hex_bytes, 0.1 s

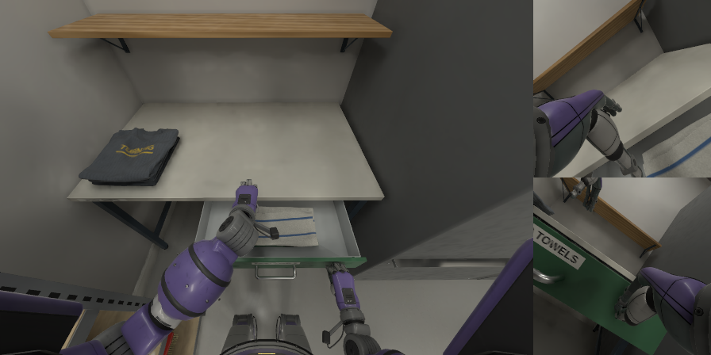R 228 709 139, 0 77 64, 1 -64 77, 0, tips 15 40 124, 21 51 126, 4 46 124, -13 51 122. L -47 524 307, 0 94 34, 0 34 -94, 96, tips 15 12 123, 21 -105 124, 4 -106 125, -12 -107 122. Base. Head 0 52. Camera 1428, 0 78 62, 100 0 0

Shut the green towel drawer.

7FF86384A800800800FFF800800800800800800800800800800800800800800800800800800018800800800800800800800800800800800800800800800800800
